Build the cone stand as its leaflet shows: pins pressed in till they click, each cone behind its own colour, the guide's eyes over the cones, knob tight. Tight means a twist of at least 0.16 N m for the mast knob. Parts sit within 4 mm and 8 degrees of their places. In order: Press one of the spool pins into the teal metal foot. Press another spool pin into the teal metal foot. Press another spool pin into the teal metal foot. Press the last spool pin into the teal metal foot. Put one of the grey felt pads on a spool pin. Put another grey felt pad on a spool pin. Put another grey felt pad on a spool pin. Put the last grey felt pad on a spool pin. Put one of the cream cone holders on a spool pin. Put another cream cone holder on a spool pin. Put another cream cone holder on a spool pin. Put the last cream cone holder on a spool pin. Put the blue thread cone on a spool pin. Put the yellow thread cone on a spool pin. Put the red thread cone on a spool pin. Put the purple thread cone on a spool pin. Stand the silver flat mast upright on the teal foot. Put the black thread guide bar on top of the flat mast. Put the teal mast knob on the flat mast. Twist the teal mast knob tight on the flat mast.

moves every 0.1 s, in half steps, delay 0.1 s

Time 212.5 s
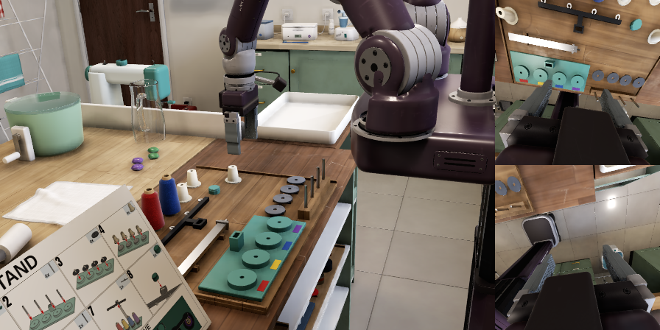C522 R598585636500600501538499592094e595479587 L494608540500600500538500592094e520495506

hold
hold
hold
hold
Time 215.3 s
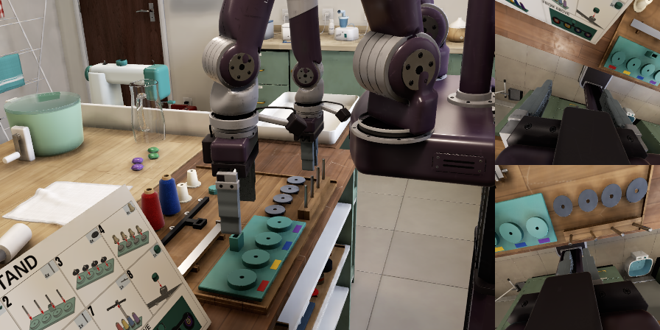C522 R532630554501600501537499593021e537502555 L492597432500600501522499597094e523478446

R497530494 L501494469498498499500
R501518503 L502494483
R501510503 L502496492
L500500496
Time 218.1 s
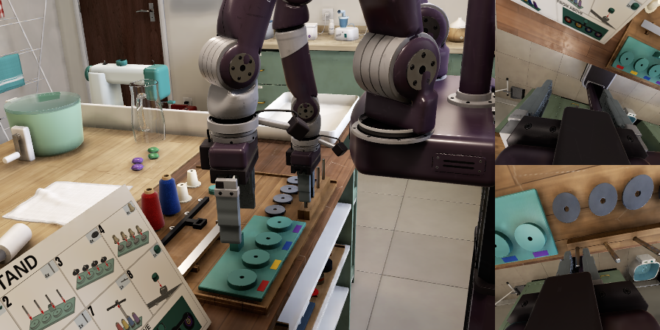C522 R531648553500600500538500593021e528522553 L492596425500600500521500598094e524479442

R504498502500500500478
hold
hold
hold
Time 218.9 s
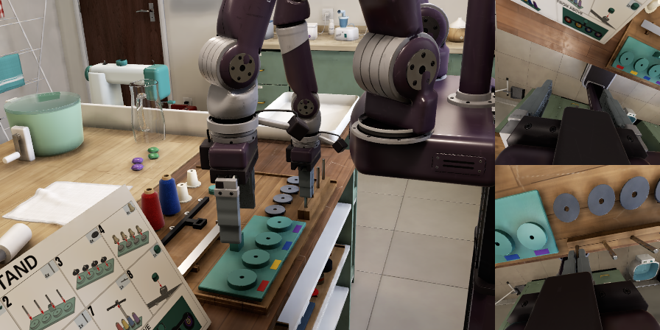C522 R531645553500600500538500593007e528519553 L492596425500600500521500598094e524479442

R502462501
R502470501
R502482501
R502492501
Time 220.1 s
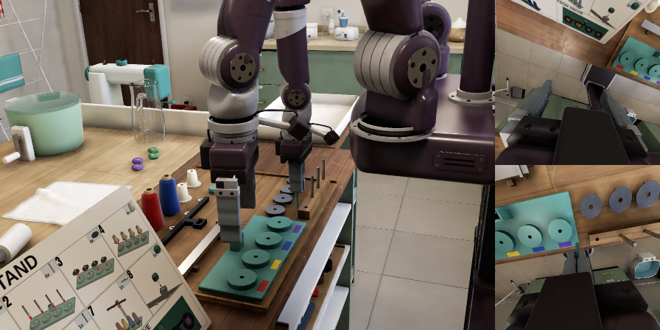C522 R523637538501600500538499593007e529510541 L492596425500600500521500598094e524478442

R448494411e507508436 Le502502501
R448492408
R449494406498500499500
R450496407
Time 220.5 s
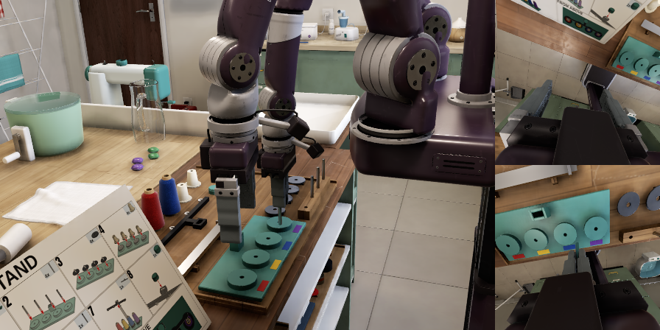C522 R512635518501600501538499593007e530512527 L492596425500600500521500598094e524479443

R449494409
R448494408 L504498502
R448496408
R449496409
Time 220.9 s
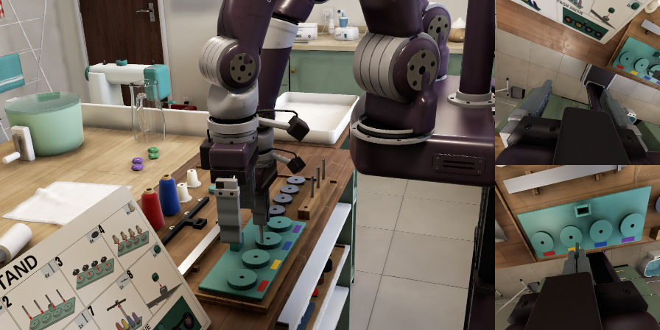C522 R500635498502600500538499593007e530517516 L492596425500600500521500598094e524479443

R455502419
R463508434
R478514461
R492518486
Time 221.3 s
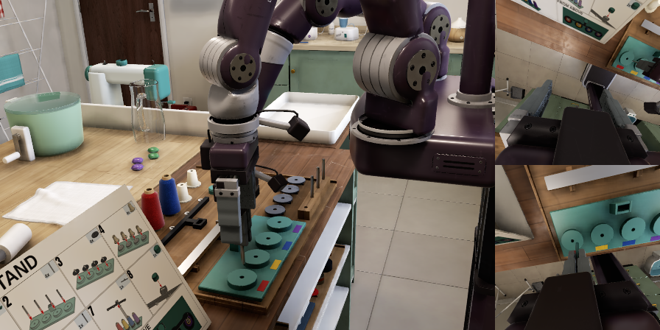C522 R491636481502600500538499593007e529526507 L492596425500600500521500598094e525478443

R499516497
R502510501500500500500
hold
hold
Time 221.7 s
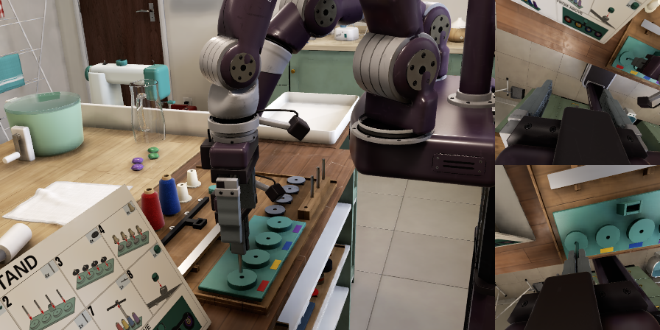C522 R491639480502600500538500593007e528531506 L492596425500600500521500598094e525478443

hold
hold
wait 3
R504504497
R506508494
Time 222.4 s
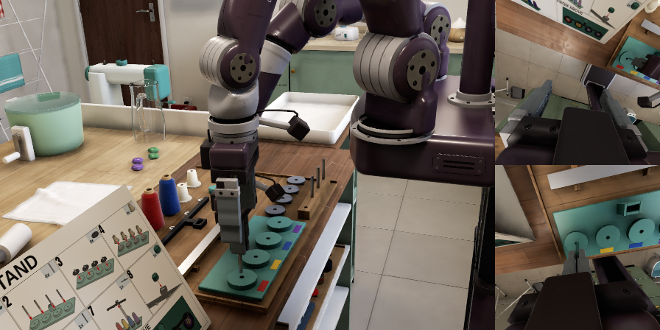C522 R491639480502600500538500593007e528531506 L492596425500600500521500598094e525478443

R505510496
R503512499
R504514502
R504516502
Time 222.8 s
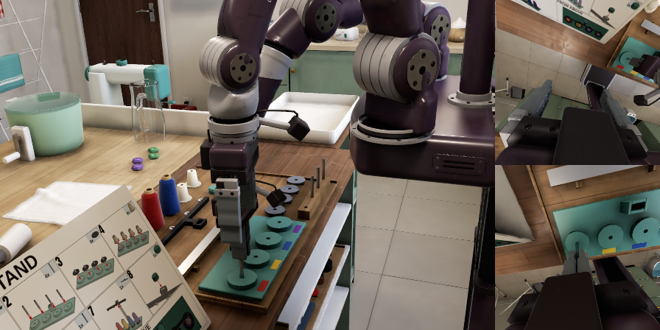C522 R491642479502600500538499593007e528533505 L492596425500600500521499598094e525478443

R504516502
R502512501
R502512501
hold
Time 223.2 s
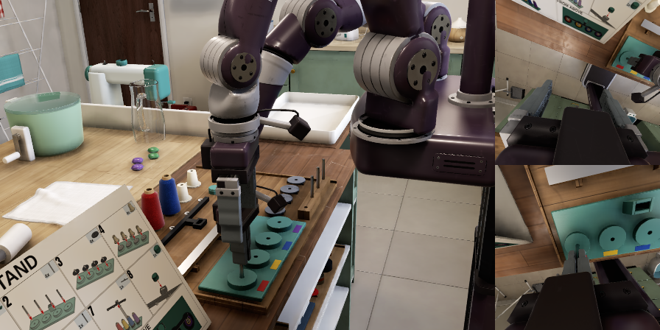C522 R491644479501600500538500593007e528535505 L492596425500600500521500598094e524478443

hold
R502504501
R502496501
hold
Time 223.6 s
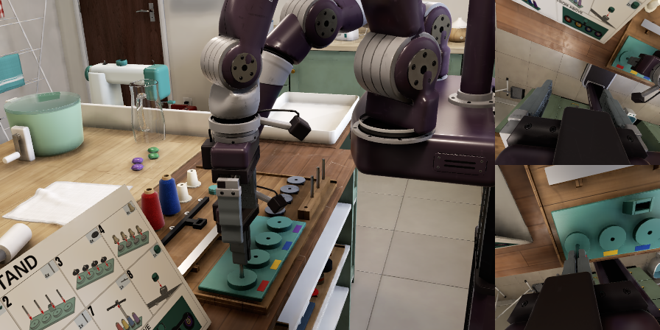C522 R491644479501600500538500593007e528535505 L492596425500600500521500598094e524479442

hold
hold
R502496501500500500515
hold
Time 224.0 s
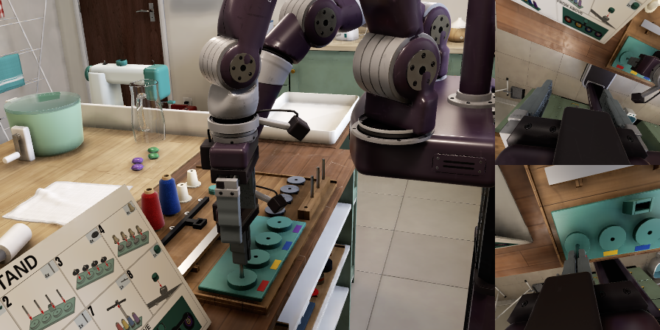C522 R491644479501600500538500593007e528535505 L492596425500600500521500598094e525479443

hold
hold
R504488502
R504468502
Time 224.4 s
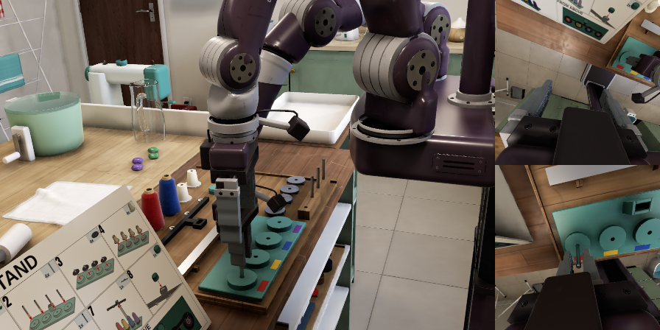C522 R491644479501600500538500593022e528535505 L492596425500600500521499598094e525478443

R504452502
R502440501
R509440516
R525448543
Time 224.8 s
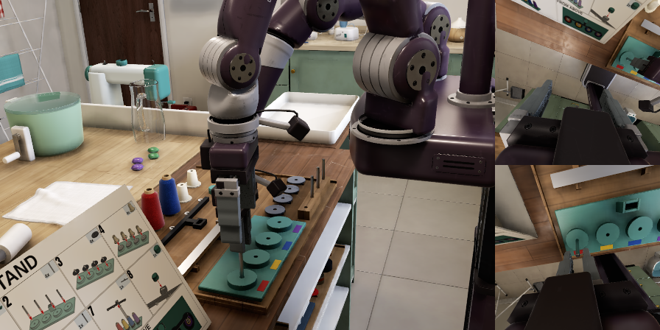C522 R491635479501600499538500593022e529527506 L492596425500600500521499598094e525478443

R538466568
R547484585
R551494594
R553498595
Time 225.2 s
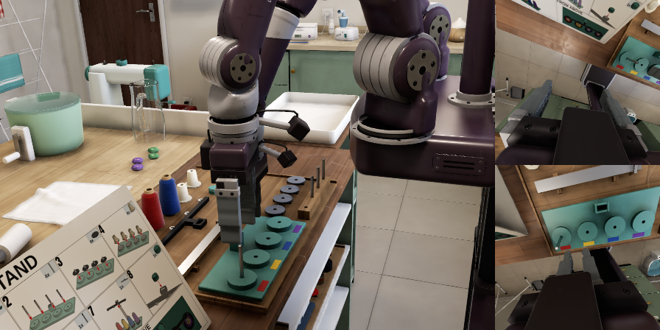C522 R498627492501600499538500593022e532514513 L492596425500600501521499598094e525478443

R553500595
R551500594
R553500595500500500500
R555500596
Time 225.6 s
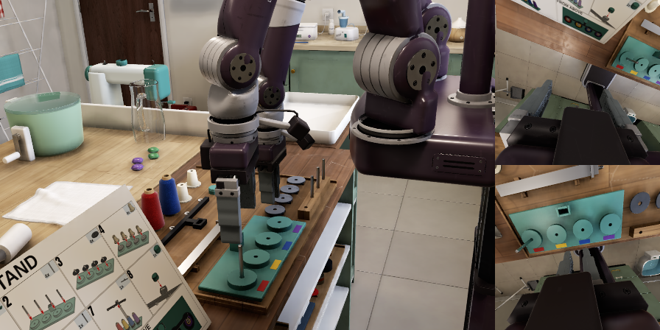C522 R509627513501600499538500593022e534507524 L492596425500600501521499598094e524479442

R553502595
R552502597
R553500595
R555500596502500501500
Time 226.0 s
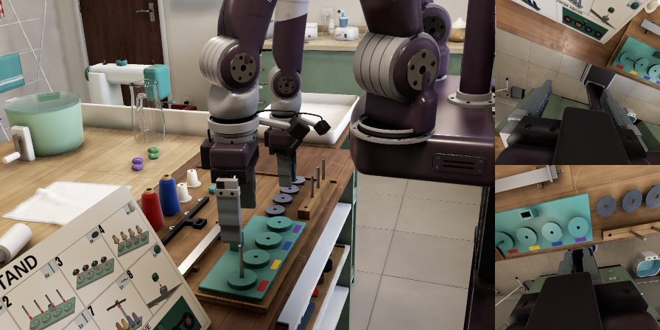C522 R519628534501600499537501593022e535503538 L492596425500600501521499598094e524479442

R555502596e523498576 Le498500499
R555504596e533502577 Le496500498
R552510589e513508577
R546518575
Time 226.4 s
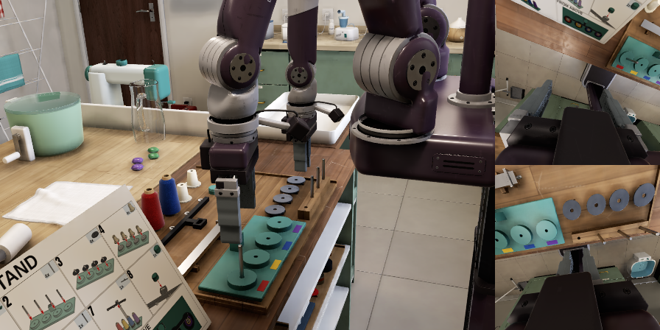C522 R530628555500600500537500593022e541502554 L492596425500600501521499598094e524478442

R530526550
R513526523
R503520506
R500514500
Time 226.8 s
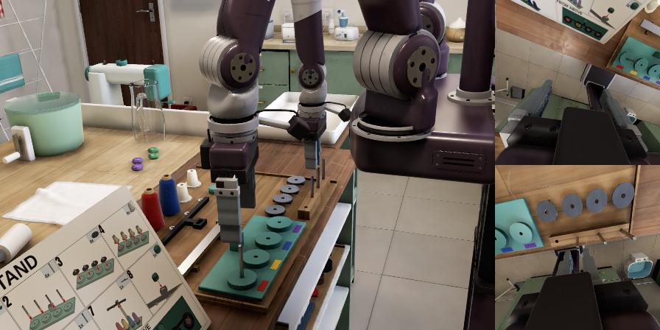C522 R536633567500600499537501593022e540507566 L492596426500600500521500598094e523478442

hold
R503502499
hold
hold
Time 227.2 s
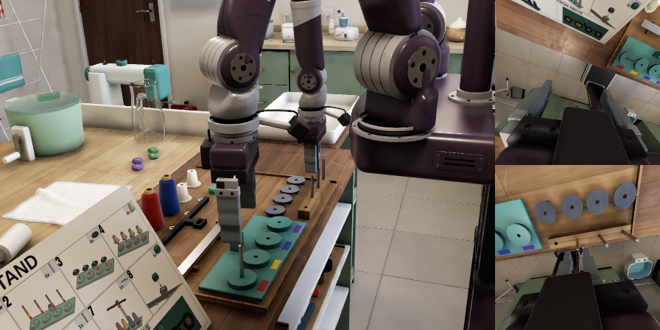C522 R536635567500600500537500593022e539509566 L492596425500600500521500598094e523478442

Re486498508 Le508506507
Re486498508
hold
hold
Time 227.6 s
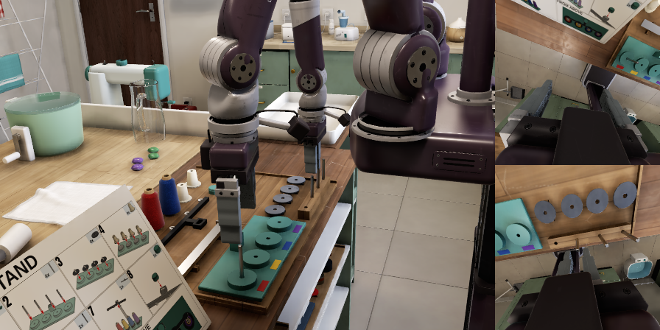C522 R536635567500600500537500593022e538509566 L492596425500600500521500598094e524479442

hold
R502514501
R502532501
R502542501
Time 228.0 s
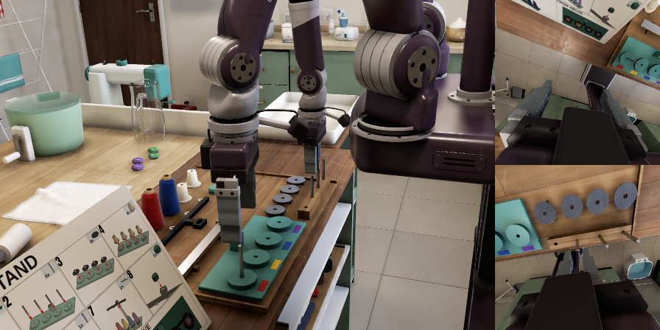C522 R536636567500600500537500593022e537510567 L492596425500600500521500598094e524479442

R502544501
R503536499
R503524499501500503500
R503512499
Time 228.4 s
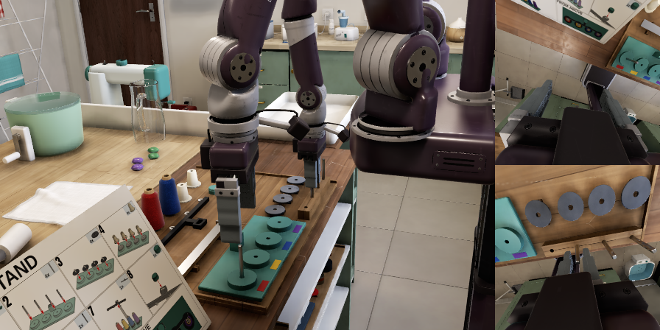C522 R536646567501600500537500593022e533520568 L492596426500600500521500598094e524479442

hold
hold
R504498502500500500478
hold
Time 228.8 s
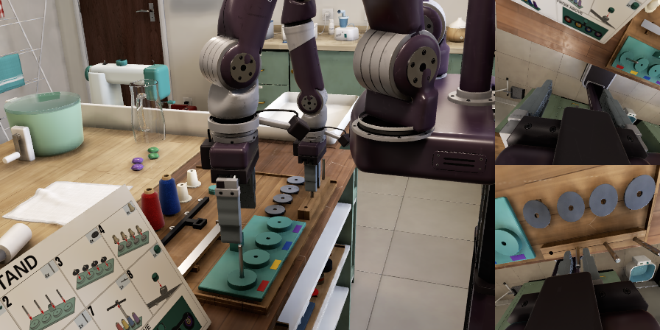C522 R536647567500600500537500593022e533521568 L492596425500600500521500598094e524479442

hold
hold
R500496500
R500486500
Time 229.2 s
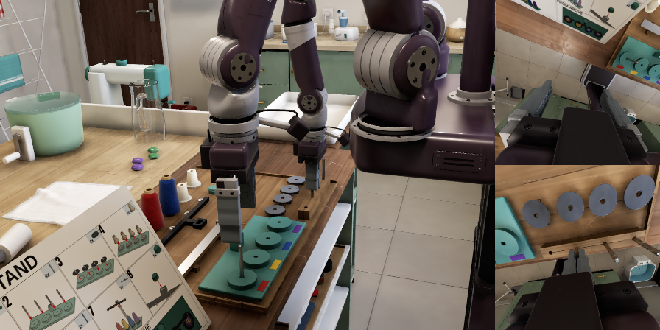C522 R536647567500600500537500593007e533521568 L492596425500600500521500598094e524479442

R502474501
R502464501
R502460501
R502466501
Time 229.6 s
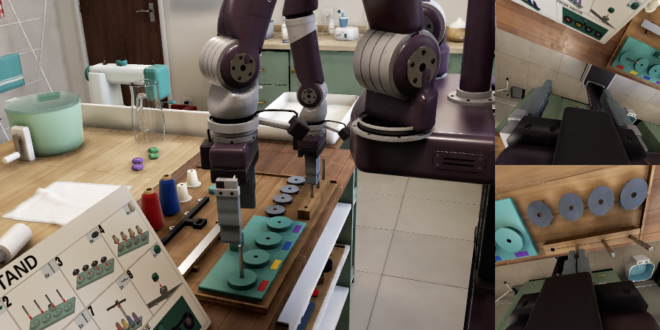C522 R536642567500600500537500593007e535516568 L492596425500600500521500598094e524479442

R503476499
R502486501
hold
hold
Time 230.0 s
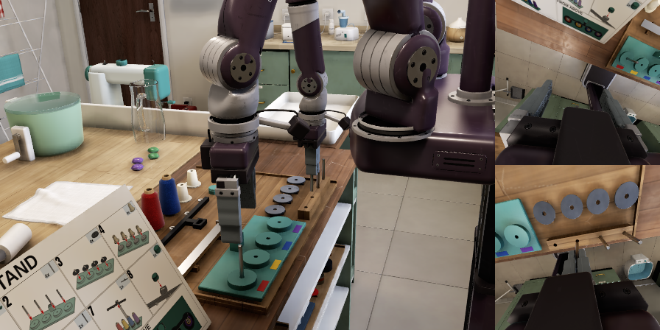C522 R536637567500600500537500593007e537511567 L492596425500600500521500598094e524479442

hold
R492498485
R482498465
R472496446
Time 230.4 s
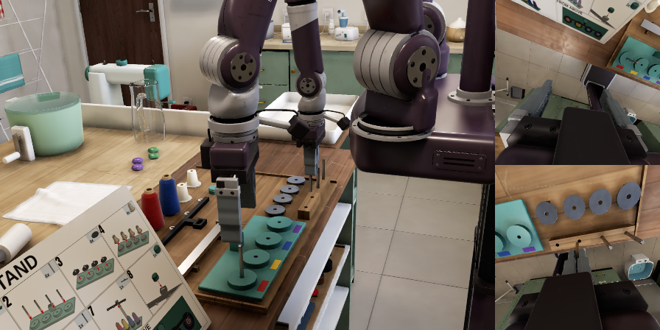C522 R535637565500600500537500593007e537510565 L492596426500600500521500598094e524479442

R466496432
R460496423e469498426 Le502500501
R454494416e461496424 Le504500502
R452496412e475498420
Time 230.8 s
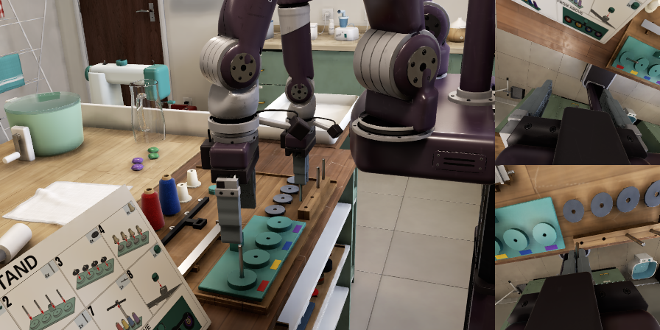C522 R526636548500600501538499593007e532510551 L492596425500600500521500598094e525479443

R453496415e487502427 Le502500501
R453494415500500500500e497502430
R452494412e505506437
R450494412e508510443 Le496498498
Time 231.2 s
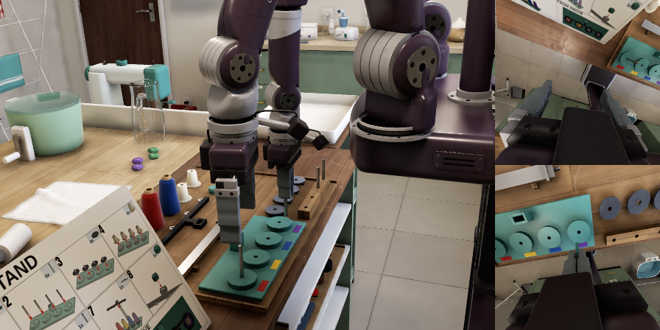C522 R515635529501600501538499593007e528510534 L492596425500600500521500598094e525479443

R452494412e504516447
R453496411e498520449
R454498413
R459502425
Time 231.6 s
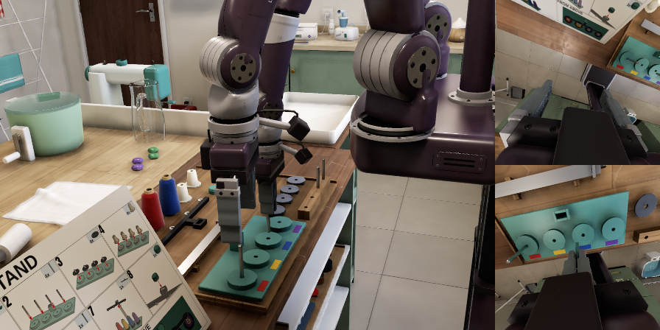C522 R505634509501600501538499593007e530513521 L492596425500600500521500598094e525479443

R467508439
R481514464
R493516487
R501514498
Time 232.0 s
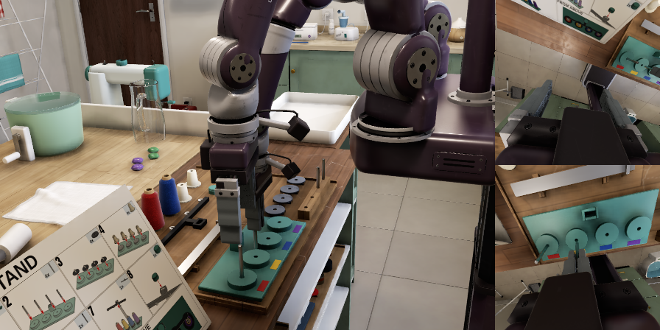C522 R499637498501600500538500593007e529519514 L492596425500600500521500598094e525479443

R502508501
R502502501
hold
hold
hold
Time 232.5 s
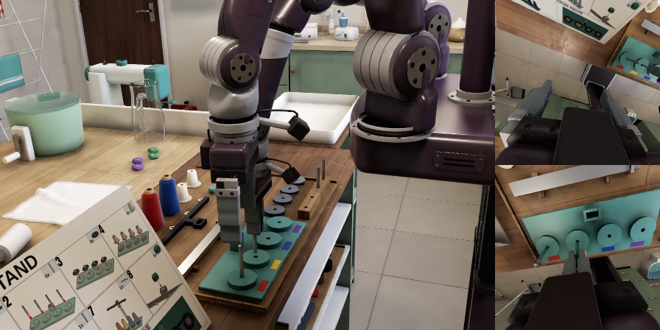C522 R498639498500600500538500593007e528521514 L492596425500600500521500598094e525479443

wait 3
R504504502
R503510504
R503514504
R504514502
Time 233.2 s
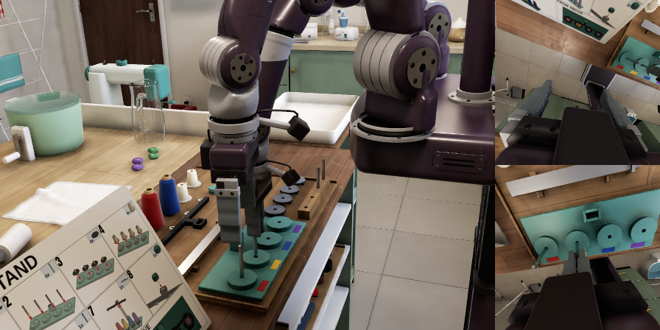C522 R498640498501600500538500593007e528522514 L492596425500600500521500598094e525479443

R502514501
R502516501
R504516502
R504514502
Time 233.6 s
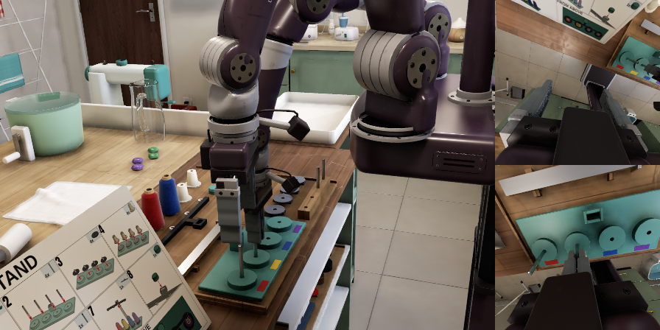C522 R498644498501600500538500593007e527526513 L492596425500600500521500598094e525479443

hold
hold
hold
R504504502
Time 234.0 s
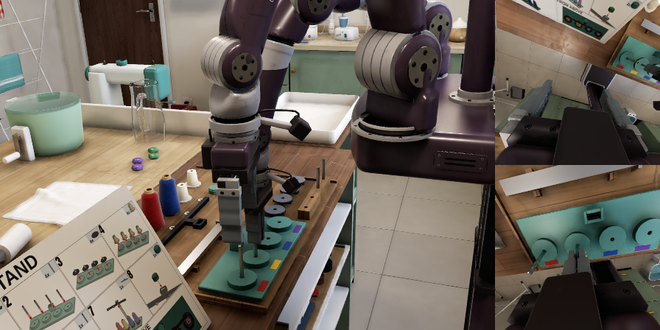C522 R498644498500600500538500593007e527526513 L492596425500600500521500598094e525479443

R504496502
hold
hold
hold
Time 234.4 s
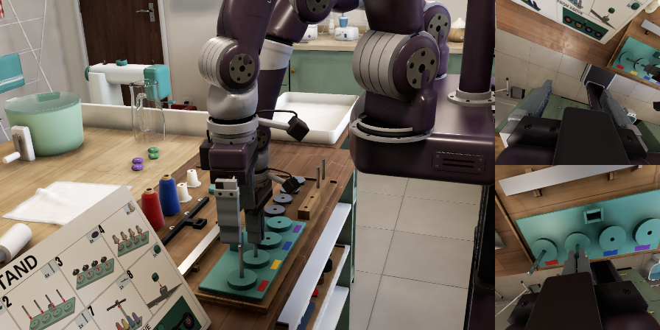C522 R498644498500600500538500593007e527526513 L492596425500600500521499598094e525479443

hold
hold
R504494502501500498515
hold
R502496501
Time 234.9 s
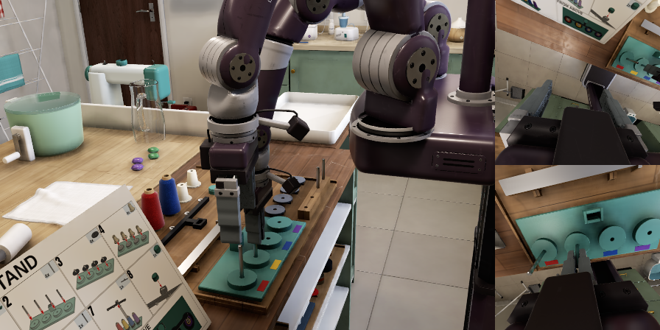C522 R499644498501600500538500593022e527526513 L492596425500600500521500598094e525479443

hold
R502496501
R502480501
R502464501
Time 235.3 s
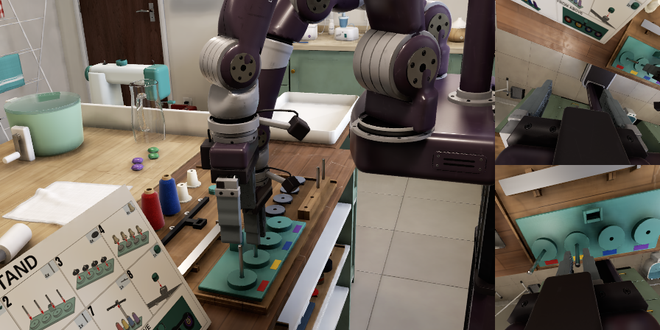C522 R498643498501600500538500593022e527525513 L492596425500600500521500598094e525479443

R504450502
R504440505
R516444525
R528456549
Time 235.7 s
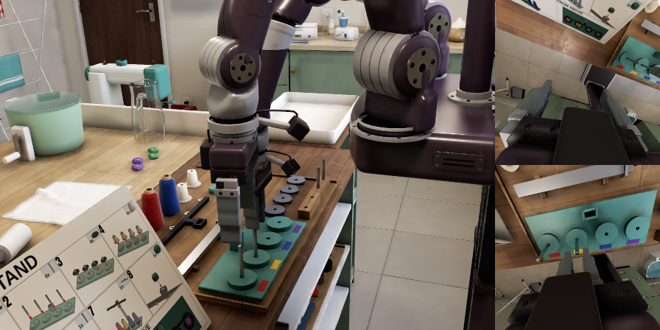C522 R499633498501600500538500593022e530517515 L492596425500600500521499598094e525479443

R539474571
R547490585
R552498589
R551500591
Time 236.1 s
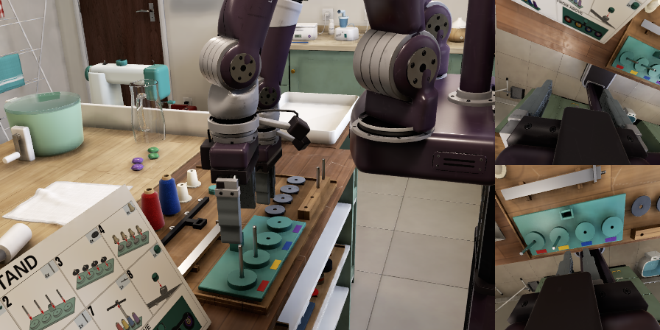C522 R506627513500600500538500593022e532507524 L492596425500600501521499598094e525479443

R552500592
R552502589
R552502592500500500500
R552500592
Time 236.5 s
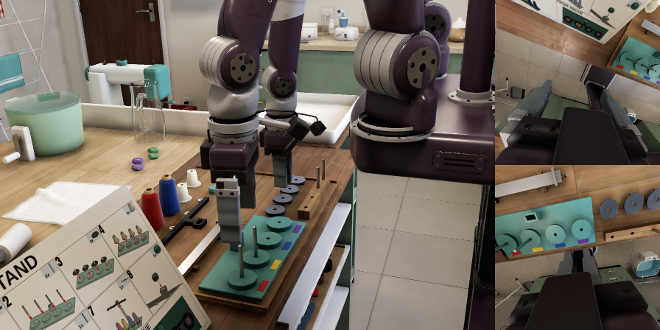C522 R517627533500600500537500593022e533503536 L492596425500600501521499598094e525479443

R552500592
R552502592e519498574 Le498500499
R553504590e529502577 Le496500498
R552502589e542502577 Le496498498
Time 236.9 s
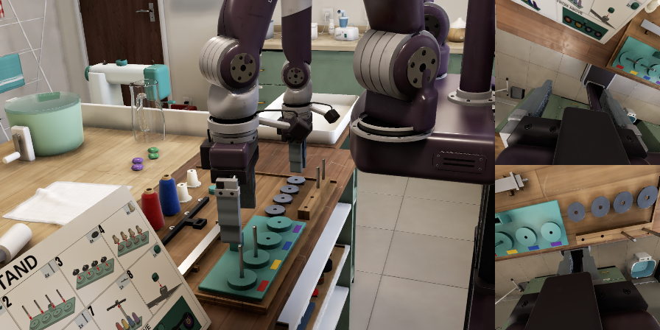C522 R527627553500600500537500593022e536502552 L492596425500600501521499598094e525479443

R548500592
R545502588
R540510577
R531516560
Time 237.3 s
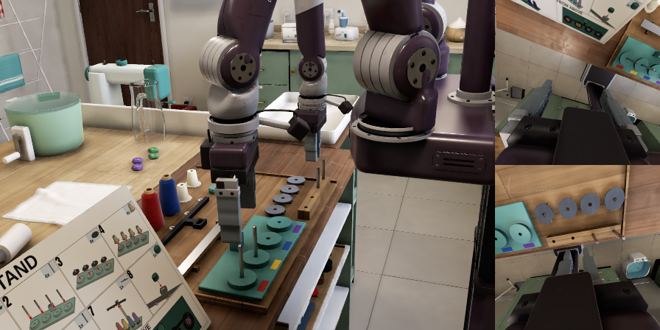C522 R538629573500600499537501593022e543503571 L492596425500600501521499598094e524479442

R515520535
R504520514
R500514504
R500508500
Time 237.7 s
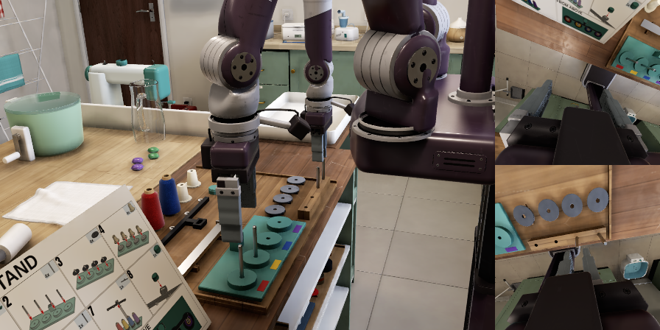C522 R542634581500600500537500593022e549508577 L492596426500600500521500598094e524479442

hold
hold
hold
hold
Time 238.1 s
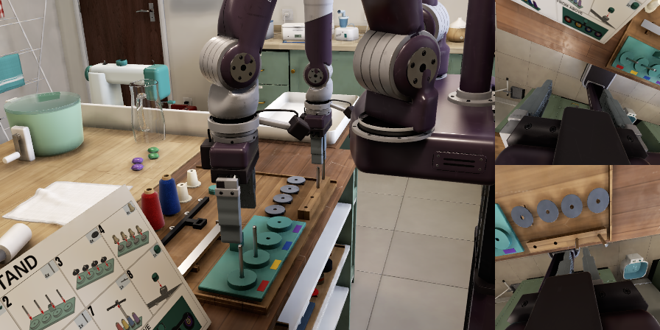C522 R542635581500600500537500593022e549509576 L492596425500600500521500598094e524479442

hold
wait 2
R502514501
R500532500499500502500
R500542500
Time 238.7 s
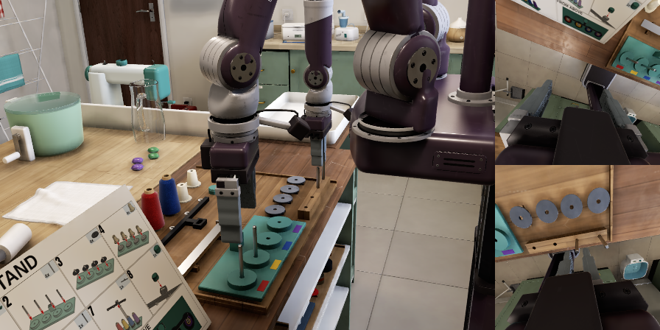C522 R542637581500600500537500593022e549511576 L492596425500600500521500598094e524479442

R502544501
R503536499
R503524499
R503512499
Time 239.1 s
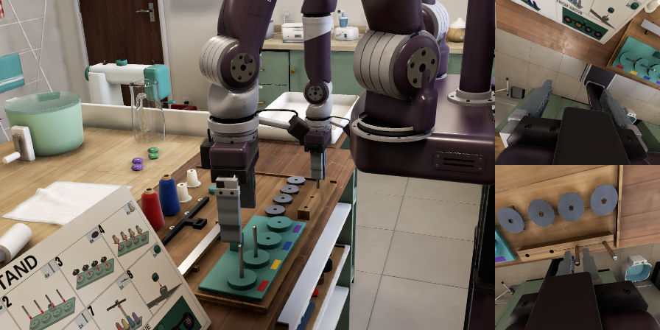C522 R542646581500600500537500593022e548520577 L492596426500600500521500598094e524479442

hold
hold
hold
R502498501500500500478
